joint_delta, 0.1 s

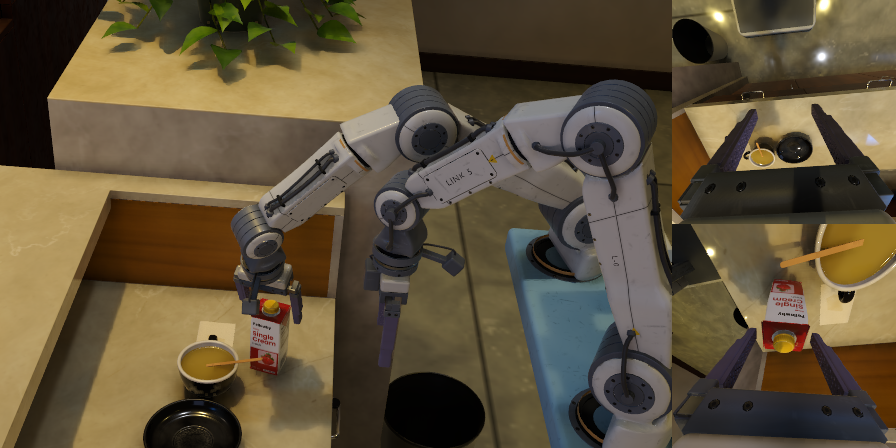R joints -12 55 80 -23 59 132, 765 -163 115, -11 -36 -93, 96 -27 -1, 80. L joints -27 14 121 0 44 27, 590 30 240, 0 0 -100, 0 100 0, 80. Torso joints 767. Camera 714 1040 1129, -3 -82 -56, -100 -2 8

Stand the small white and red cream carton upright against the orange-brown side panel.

R497529498491473518500
